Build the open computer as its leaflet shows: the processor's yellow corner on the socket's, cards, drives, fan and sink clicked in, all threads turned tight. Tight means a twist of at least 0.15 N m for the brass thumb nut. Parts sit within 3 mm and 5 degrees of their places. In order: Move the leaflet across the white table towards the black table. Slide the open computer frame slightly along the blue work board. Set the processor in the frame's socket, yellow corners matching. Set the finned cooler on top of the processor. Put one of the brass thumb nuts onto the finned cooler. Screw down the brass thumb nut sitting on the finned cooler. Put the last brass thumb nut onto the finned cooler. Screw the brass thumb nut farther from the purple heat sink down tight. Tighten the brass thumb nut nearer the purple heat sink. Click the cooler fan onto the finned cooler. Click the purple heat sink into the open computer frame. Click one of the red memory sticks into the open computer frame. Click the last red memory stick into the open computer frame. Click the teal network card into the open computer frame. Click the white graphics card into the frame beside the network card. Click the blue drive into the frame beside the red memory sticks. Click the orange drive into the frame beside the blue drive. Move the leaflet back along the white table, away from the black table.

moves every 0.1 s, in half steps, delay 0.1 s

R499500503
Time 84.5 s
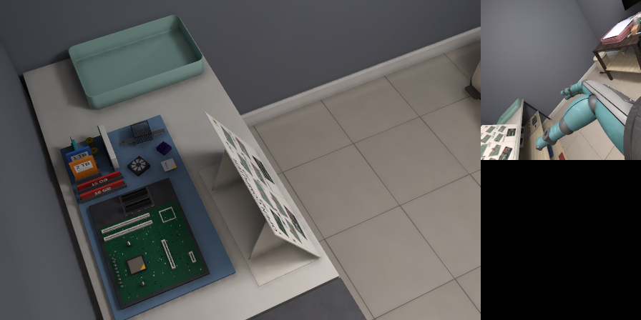C555 R704778387406513533535523591081t513490603i518589604m503590605e688767286

R498496501
R498484501e500486500
R498468501e500468500
R499450503e500450500
R499438503e500444500
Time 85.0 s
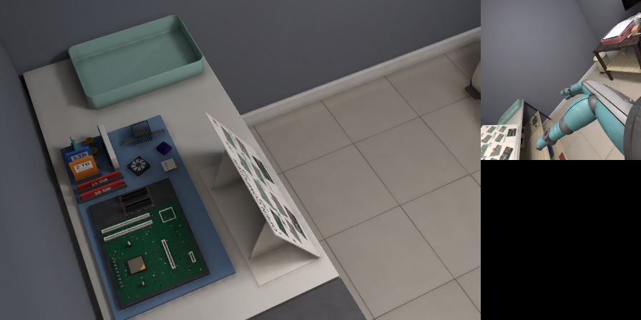C555 R704774386406513533535523591081t513490603i518589604m503590605e688763286

R497434503e500444500
R496438502e500444500
R496440502e500444500
R499444503e500444500
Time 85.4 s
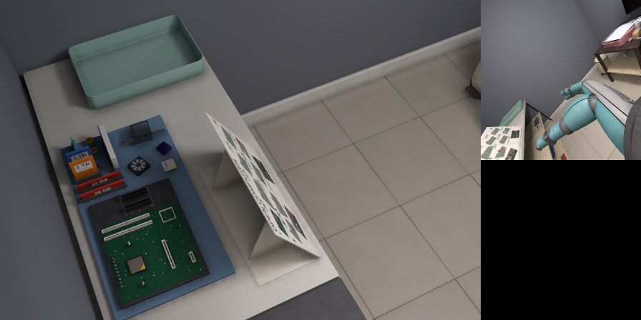C555 R704765387406513533535523591081t513490603i518589604m503590605e688756286

R499446503e500444500
R499446503e500444500
R499444503e500444500
R498444501e500444500
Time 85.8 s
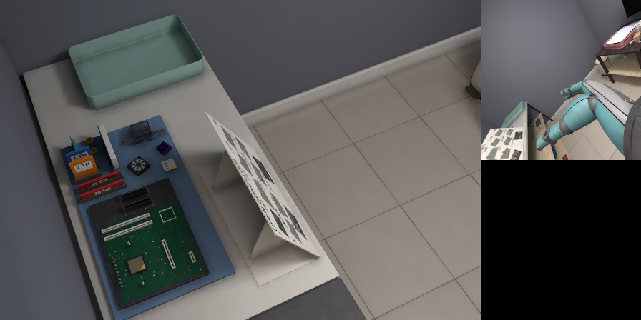C555 R704755387406513533535523591081t513490603i518589604m503590605e688745286

R498448501e500444500
R496458502e500446500
R497474503e500462500
hold
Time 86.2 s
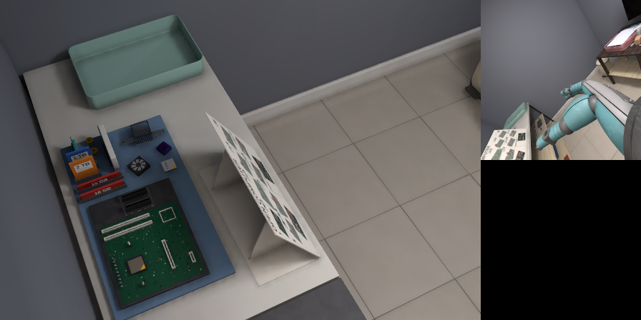C555 R704747386406513533535523591081t513490603i518589604m503590605e688736286

R499496503
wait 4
Ri501500500m501500500
Ri502500500
Rm502500500
hold
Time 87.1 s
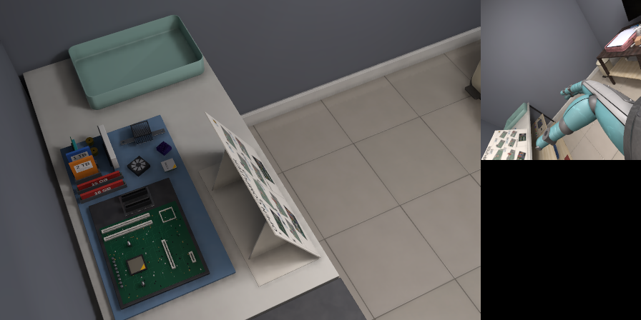C555 R704746387406513533535523591081t513490603i519589604m504590605e688736286

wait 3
R480502505502488490500
R459504508503476479500
R439506510507464468500e517486518
R427508514508456461500e519482522
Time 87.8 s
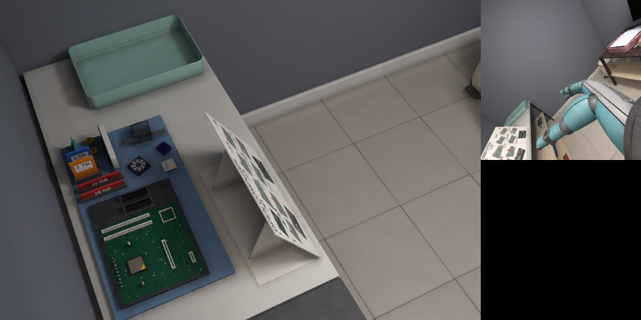C555 R700747387405518526530519594081t513490603i520589604m506590605e690735287

R416510514510450456500e521480528
R406510515511444451500
R397510516513438448500
R390512515514434445500
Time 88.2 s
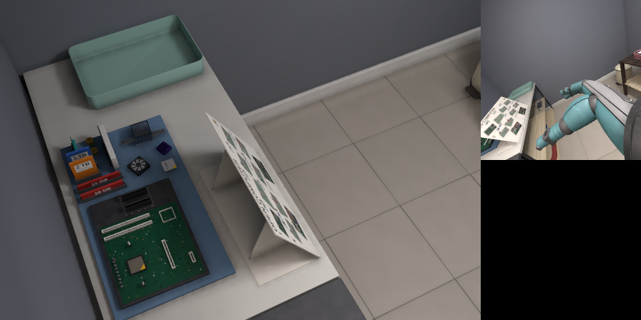C555 R689749388408538505510510599081t513490603i520589604m506590605e693732291

R384514516515432442500
R380514516515430441500
R377514515514430439500
R374514514514428439500
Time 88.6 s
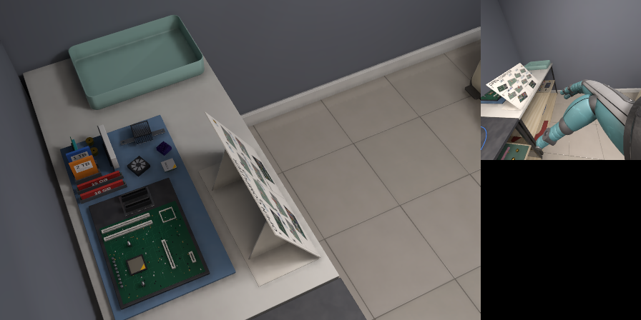C555 R672752389428566478475505597081t513490603i520589604m506590605e697728298

R373516512516428438500
R373516510516428440500
R374518509515430441500
R376518508514432443500
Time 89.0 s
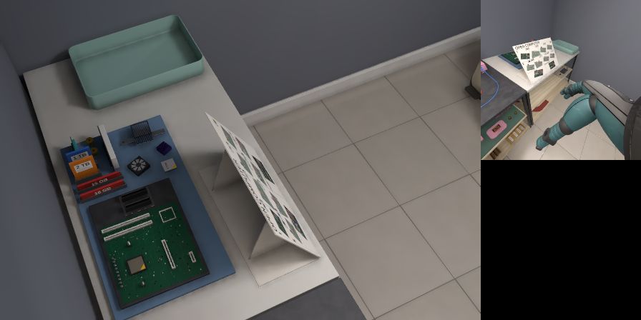C555 R653755390468587462441513580081t513490603i520589604m506590605e698724312

R382518506514436445500
R388518505514438449500
R399516505513444452500
R407516503510448456500
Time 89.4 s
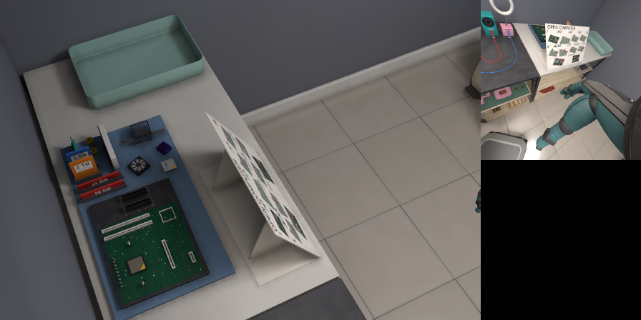C555 R635758391511593466422530555081t513490603i520589604m506590605e692723330

R416514503510454460500
R428514502509460467500
R453510502505474478500
hold
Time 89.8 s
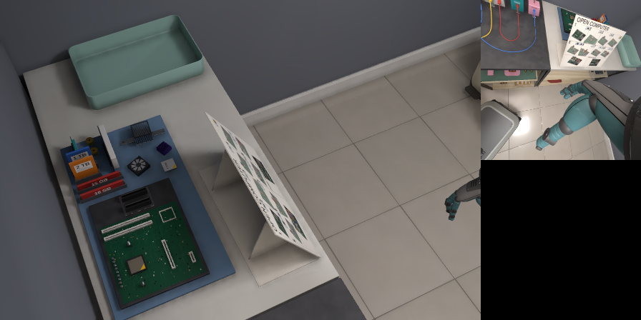C555 R622761392541589478419546535081t513490603i520589604m506590605e681727345

hold
hold
hold
hold
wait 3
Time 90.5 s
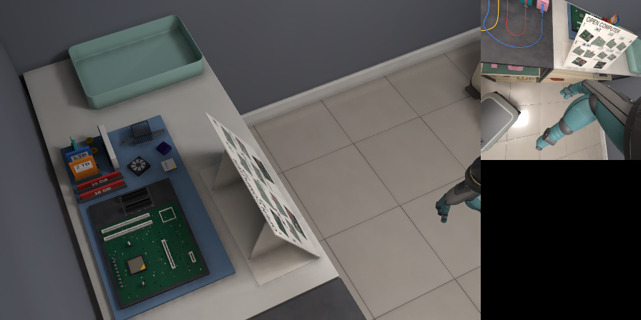C555 R620761392546587482419550531081t513490603i520589604m506590605e678729348

R499498503
hold
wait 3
B501499501
B503495504
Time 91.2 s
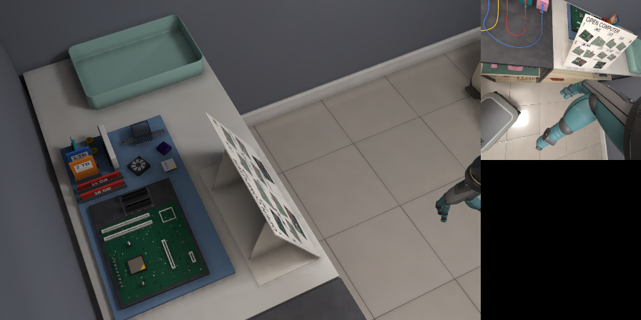C555 R619761392546587482419550531081t513490603i520589604m506590605e678729348

B507489508
B511483513
B516478517
B519472522
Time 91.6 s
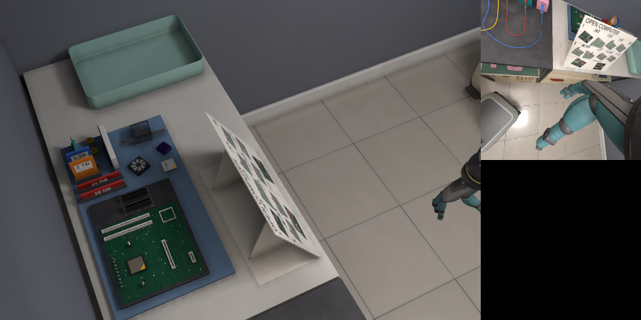C555 R617761394547587483418550530081t513490603i520589604m506590605e676729351

B523467526
B526462530
B530457533
B533453537
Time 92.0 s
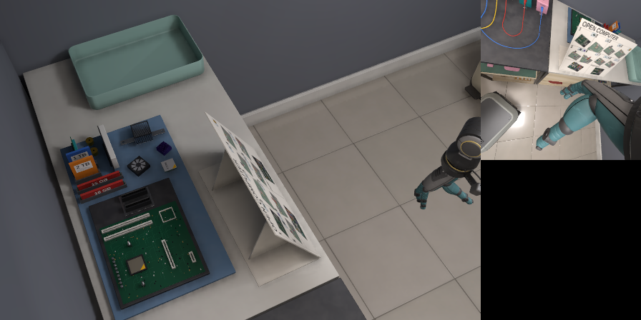C555 R608761403548587486417550524081t513490603i520589604m506590605e670729364

R499500503 B536449540
B539446543
B541443545
B543441547
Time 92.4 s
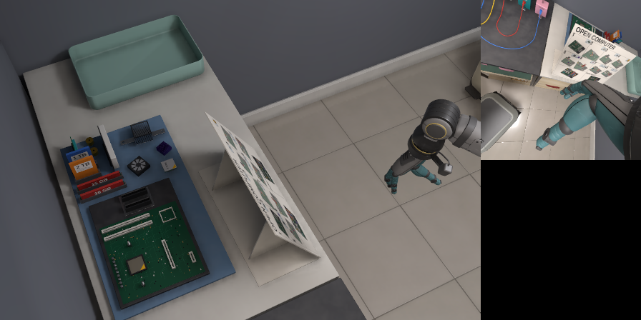C555 R591761416549587492414550513081t513490603i520589604m506590605e655729388

B544439549
B545438550
B546437551
B547436551
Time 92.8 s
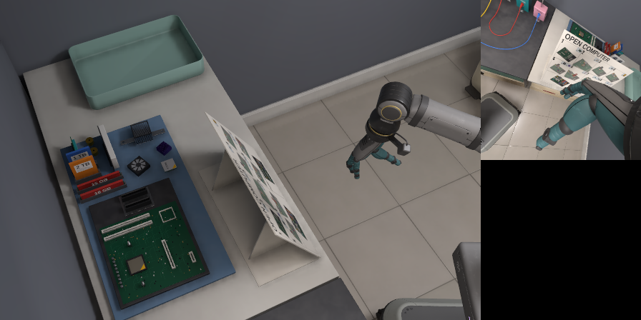C555 R570761428550587499413550501081t513490603i520589604m506590605e637729409

B546436551
B545437550
B545438549
B544440548
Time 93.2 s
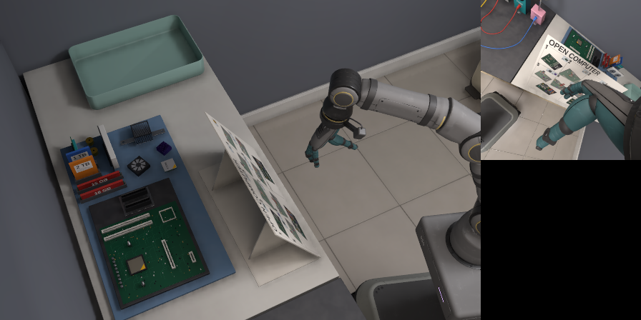C555 R549761437550587505414550490081t513490603i520589604m506590605e621729424

B542442546
B539445544
R500498498502498500500 B537448541
B534452538
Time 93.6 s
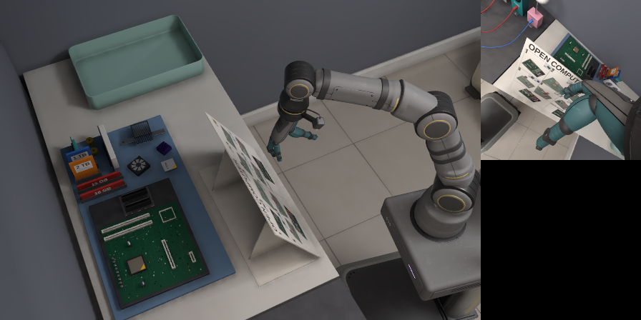C555 R527761443549587512416550479081t513490603i520589604m506590605e600729439

B531456535
R500500500500500500500 B528460531
B525465527
R500500500 B521470523
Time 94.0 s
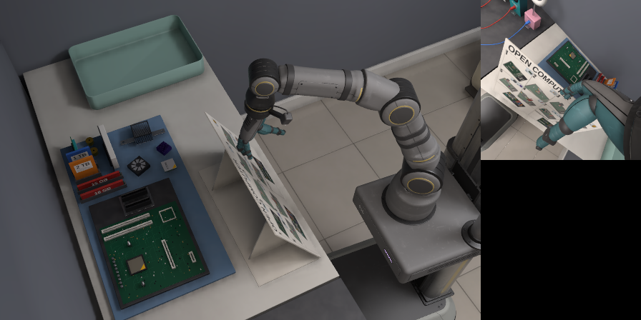C555 R507761445547587518419550470081t513490603i520589604m506590605e579729451

B517476520
B512481515
B509487510
B505493505
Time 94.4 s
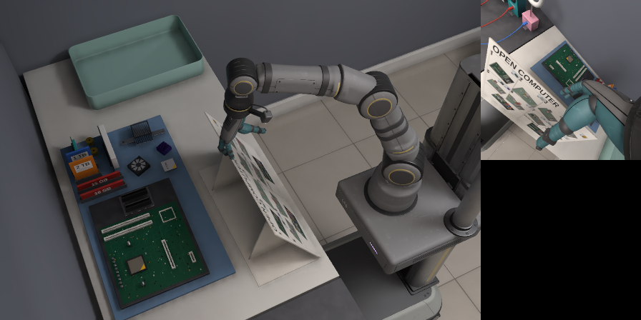C555 R498761446546587520420550466081t513490603i520589604m506590605e571729454

hold
hold
hold
hold
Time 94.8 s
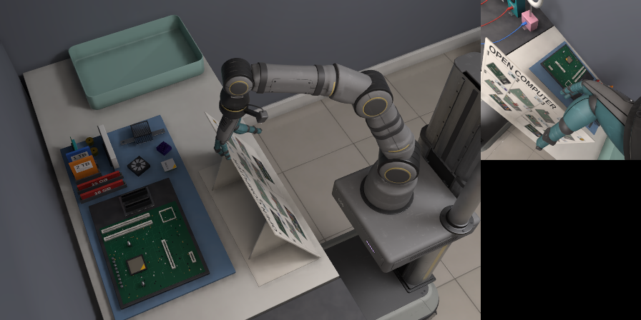C555 R497761446546587520421550465081t513490603i520589604m506590605e570729455

hold
R488516487500498500500t500505501i500492501m500494500
R479532475t500511501i500486501m500489500
R474556467t500512501i500487501m500488500
R479572471500498500500t500512500i500489500m500488500
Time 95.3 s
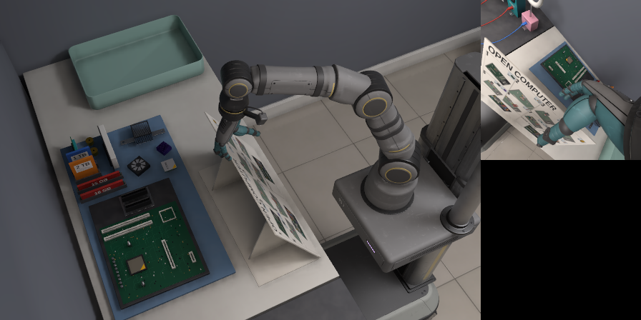C555 R496764444546587521421550465070t513497605i520578606m505582605e568730454

R490578481t500511500i500489500m500488500
R500574494t500512500i500490500m500488500
R508566503t500512500i500489500m500488500
R511558506t500511500i500495500m500488500
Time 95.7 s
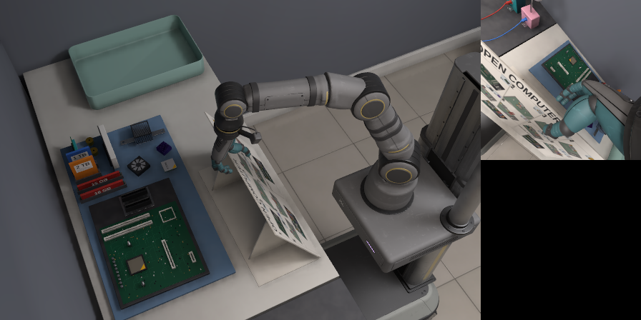C555 R494775440546586521421550464046t513509605i520567606m505569605e568730454

R511548506t500509500i500494500m500495500
R507538505t500503500i500495500m500495500
R505524504i500498500m500499500
Rt501509498i500494499m500494499
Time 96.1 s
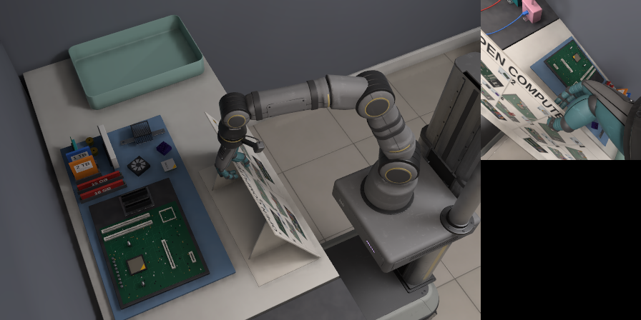C555 R495784441545587521421550464025t513520605i520558606m505558605e571729454

Rt500502500i500499500m500499500
Rt500507499i500496499m500496499
Rt499498500i500502500m500501500
hold
hold
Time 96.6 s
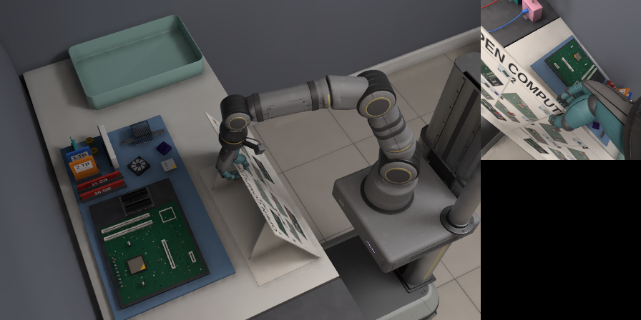C555 R496785442545587521421550464017t513525604i520554605m505555605e571729454

Rt500503500i500496500m500496500
hold
Ri500495500m500495500
Rt500503500i500495500m500495500
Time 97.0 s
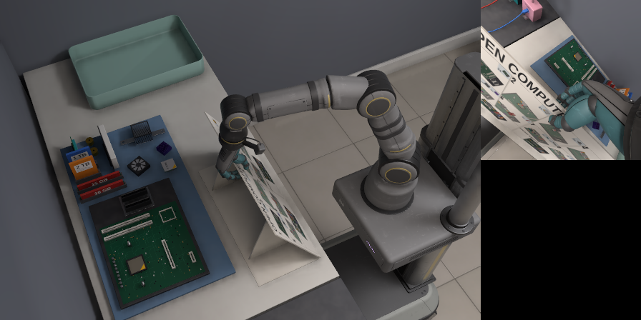C555 R496785442545587521421550464014t513526604i520553605m505552605e571729454

Ri500495500m500495500
Rt500503501i500495500m500495500
Ri500495500m500495500
Rt500504500i500495500m500499500
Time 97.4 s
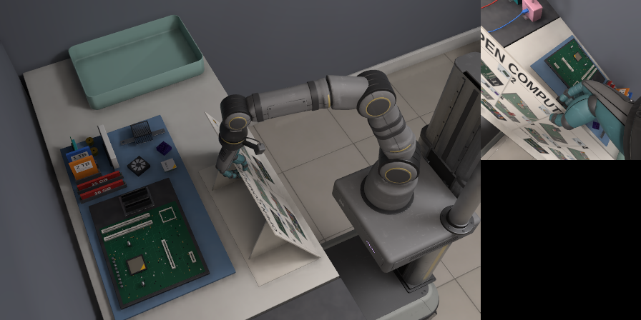C555 R496785442545587521421550464006t513528605i520547606m506547605e571729454

Rt500506500i500495500m500501500
Rt500506500i500498500
R509494503497500503500t500503500i500498499m500499500
R528484512494500511500t500507497i498493497m499495498
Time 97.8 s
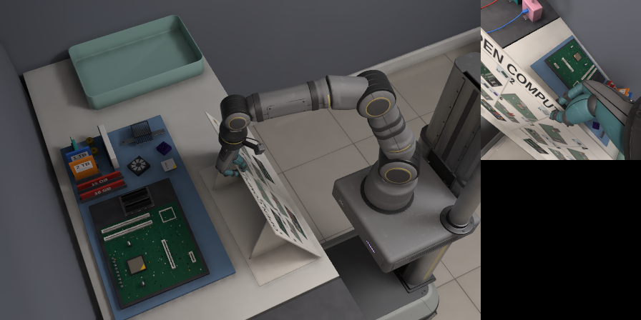C555 R496785441545587521421550464001t513532605i521545606m506547605e572729454

R548474521491500518500t501515493i497491496m499492496
R560468528489500524500t502521490i497490495m499491495
R564468529488500528500m500493497
R564468529488500528500t503521491m500494497
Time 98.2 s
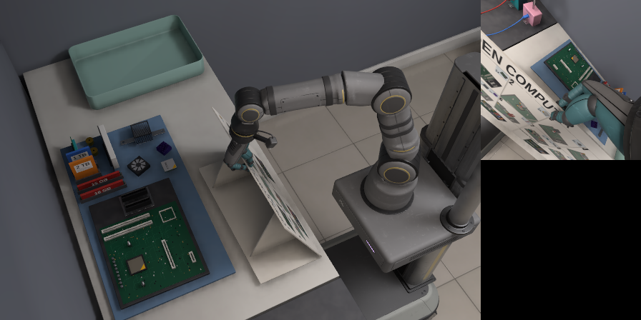C555 R503781445537592517417540462000t512532604i519542605m505543604e586724452

R554462526489500524500
R540448519492500516500
R523436502495492509500
R512430479499480504500
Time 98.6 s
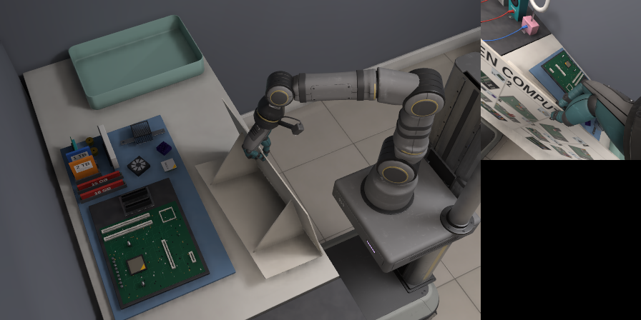C555 R511775448524596511412527460000t512532605i519541605m506543604e599723448

R507438451500464500500
R505454427500448500500i498493497m499493496
R504470412501438498500
R504480406500432500500
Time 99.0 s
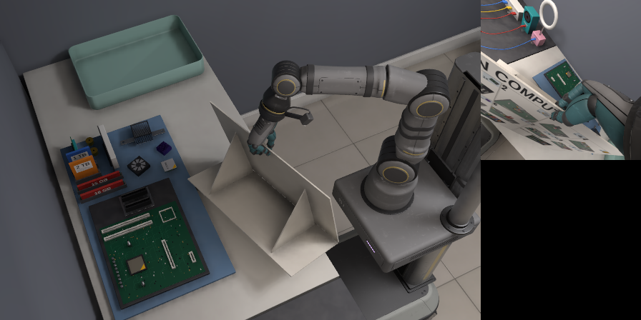C555 R512766441521597516422526443000t511532604i519541605m506544604e598723448

R505484404498432499500
R505486404498432499500
R505490404498432499500
R504494406500432500500
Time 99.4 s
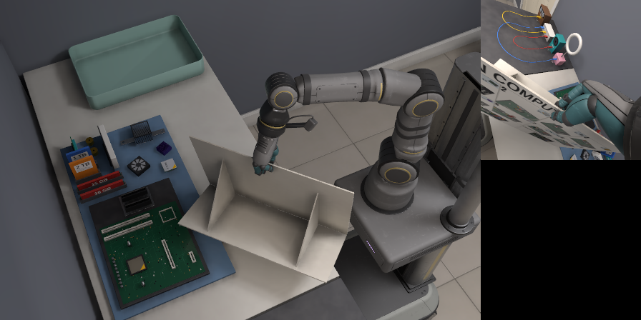C555 R513763426514597522449526418000t511532604i519541605m506544604e593723449

R506498407500432500500t505521490i498494497
R506502407500432500500
R506508407498432499500
R506512407498432499500
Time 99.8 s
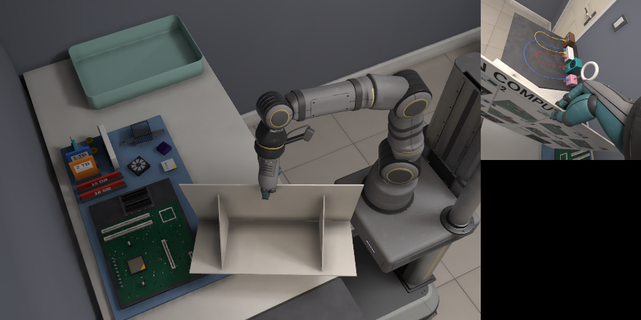C555 R514763412505596526479526406000t511532604i519541605m506544604e587724449

R506514407498432499500
R507512409500434500500
R506520417500440500500
R505534432500448500500e444526484
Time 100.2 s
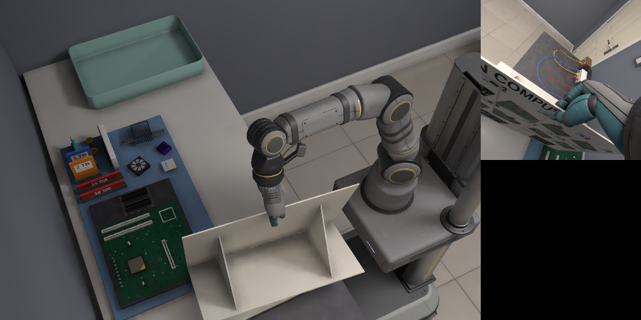C555 R515765395495597526520526406000t511532604i518541605m506544604e574728446

R503544450500464500500
R501546473500478500500
R500536489
hold
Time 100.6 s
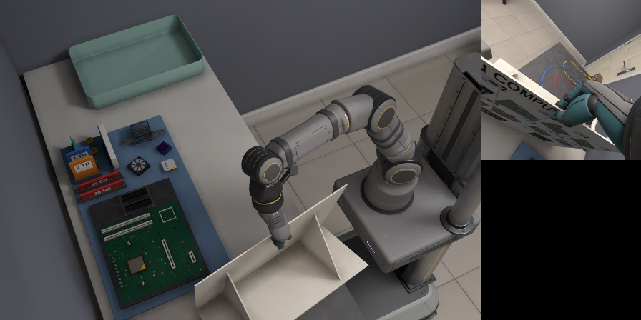C555 R515772387490596524539526412000t511532604i518541605m506544604e569730444

hold
hold
hold
hold
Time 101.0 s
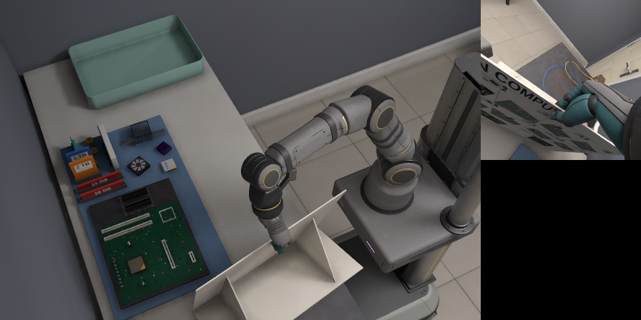C555 R515774387489596524539526412000t512532604i518541605m506544604e569730444

R500492500500504500500
R502488501500506500500
R501488503499510502500
R503490503499514502500t506521491i499494497m499492496
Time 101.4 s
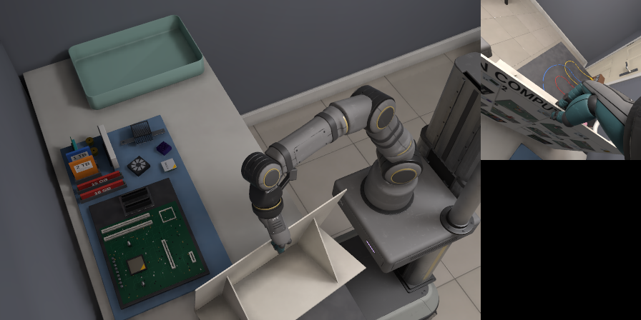C555 R515774387490596524538526411000t512532604i518541605m506544604e569730444

R503496503497518501500
R505498504497520501500
R505502504499518502500
R505504504499516502500
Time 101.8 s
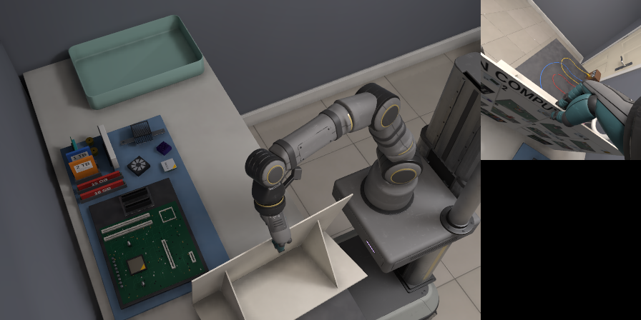C555 R516773387491597524529526408000t512532604i519541605m506544604e573728445

R503504503499514502500
R501504503499512502500
hold
hold
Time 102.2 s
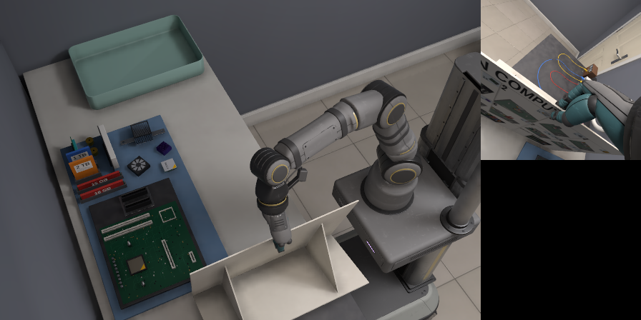C555 R517774388492597525521526406000t512532604i519541605m506544604e575727446

hold
hold
hold
R504506499501498503500i500495498
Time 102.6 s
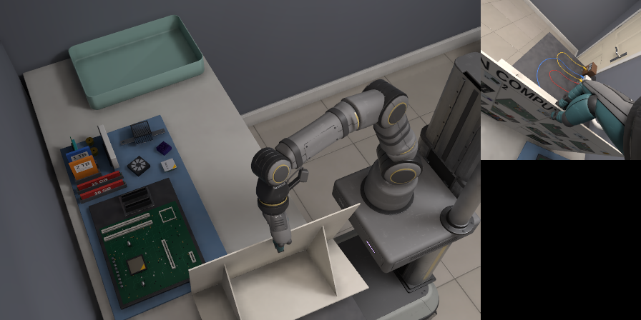C555 R517774388492597525520526405000t512532604i519541605m506544604e575727446

R510516497502496505500
R518522481510496508500
R522524461516496510500
R526524446522498510500
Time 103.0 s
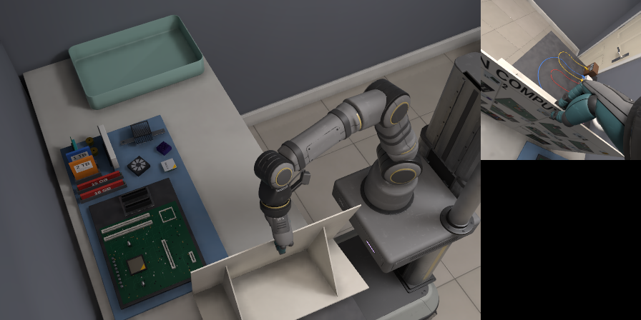C555 R518777386489596527521529407000t513532604i520541605m506544604e577727445

R526524441524500511500t505522490i498496498m498491495
R525524443524500511500
R522524446522500510500m499492496
R519524454518500509500t506521491m501494497
